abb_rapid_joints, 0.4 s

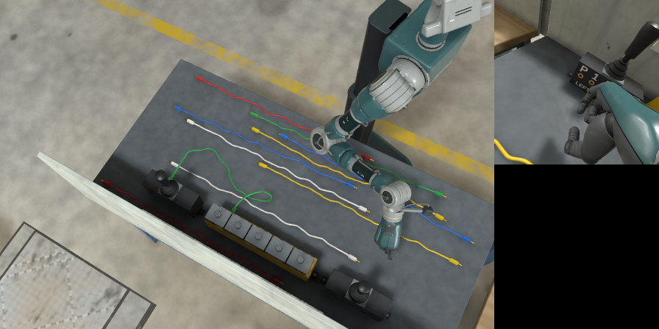R joints -24 19 25 130 2 -81 63, 351 -401 100, 24 9 -97, 38 -92 1, 13, tips 17 27 106, 18 67 108, 6 44 74, -10 40 66, -21 39 59. Torso joints 781. Base. Camera 366 -909 1760, -32 21 -92, 70 71 -9
MoveAbsJ [-23.6,18.9,24.9,129.8,1.8,-81.1,63.0], vmax, fine, tool0;
g_MoveTo 12.8;
Set_thumb [17.3,27.5,106.2];
Set_index [17.5,66.8,107.8];
Set_middle [6.3,43.6,74.0];
Set_ring [-9.7,40.3,66.1];
Set_little [-21.2,39.3,59.5];
Set_torso [781.3];
Set_base [0.0,0.0,0.0];

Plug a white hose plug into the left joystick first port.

MoveAbsJ [-34.3,18.7,38.1,128.0,11.0,-72.9,60.9], vmax, fine, tool0;
g_MoveTo 13.2;
Set_thumb [17.3,27.5,106.0];
Set_index [17.5,66.7,107.9];
Set_middle [6.3,43.7,74.2];
Set_ring [-9.8,40.6,66.4];
Set_little [-21.6,39.5,59.1];
